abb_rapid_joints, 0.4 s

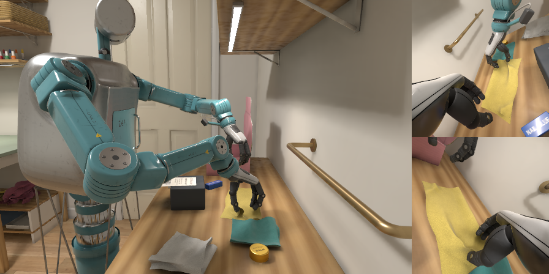R joints 53 36 -60 99 33 -60 35, 558 -137 29, 4 2 -100, 93 37 4, 39, tips 15 19 125, 21 73 126, 4 73 125. L joints 79 35 -80 100 60 -56 22, 541 71 112, 0 0 -100, -71 71 0, 32, tips 15 -23 124, 21 -70 125, 4 -70 126. Torso joints 259. Base. Camera 481 -845 378, -6 98 -19, 100 6 0
T_ROB_R: MoveAbsJ [53.3,36.1,-60.4,98.7,33.0,-59.7,35.1], vmax, fine, tool0;
T_ROB_R: g_MoveTo 39.3;
T_ROB_R: Set_thumb [15.3,18.9,124.7];
T_ROB_R: Set_index [21.5,73.1,125.5];
T_ROB_R: Set_middle [3.8,73.3,125.0];
T_ROB_L: MoveAbsJ [79.1,35.2,-79.6,100.1,60.3,-56.3,22.0], vmax, fine, tool0;
T_ROB_L: g_MoveTo 32.4;
T_ROB_L: Set_thumb [15.0,-22.7,124.5];
T_ROB_L: Set_index [20.6,-70.0,125.3];
T_ROB_L: Set_middle [3.8,-70.3,125.6];
Set_torso [259.0];
Set_base [0.0,0.0,0.0];

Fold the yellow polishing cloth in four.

T_ROB_R: MoveAbsJ [60.3,37.1,-60.3,97.7,47.7,-60.8,20.7], vmax, fine, tool0;
T_ROB_R: g_MoveTo 38.5;
T_ROB_R: Set_thumb [14.8,20.2,124.3];
T_ROB_R: Set_index [21.5,73.3,125.5];
T_ROB_R: Set_middle [3.8,73.5,125.0];
T_ROB_L: g_MoveTo 32.2;
T_ROB_L: Set_thumb [15.3,-23.3,124.6];
T_ROB_L: Set_index [20.6,-69.9,125.4];
T_ROB_L: Set_middle [3.8,-70.2,125.6];
Set_base [-0.1,-0.1,0.0];
